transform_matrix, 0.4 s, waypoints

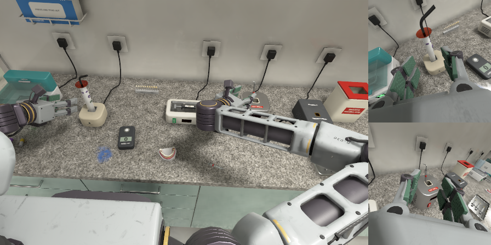R 594 -410 222, 72 -62 -29, -65 -76 1, 50. L 535 235 194, 82 -19 -54, -22 -98 1, 60. Camera 11 -194 743, 65 -1 -76, 4 -100 4
right matrix: 0.226 -0.651 0.724 0.594 -0.187 -0.759 -0.624 -0.410 0.956 0.006 -0.293 0.222; gripper: 0.050
left matrix: 0.525 -0.219 0.823 0.535 -0.110 -0.976 -0.189 0.235 0.844 0.008 -0.536 0.194; gripper: 0.060

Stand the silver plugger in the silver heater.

right matrix: 0.223 -0.653 0.724 0.592 -0.185 -0.757 -0.626 -0.409 0.957 0.005 -0.290 0.224
left matrix: 0.524 -0.219 0.823 0.535 -0.111 -0.976 -0.189 0.234 0.845 0.008 -0.535 0.194
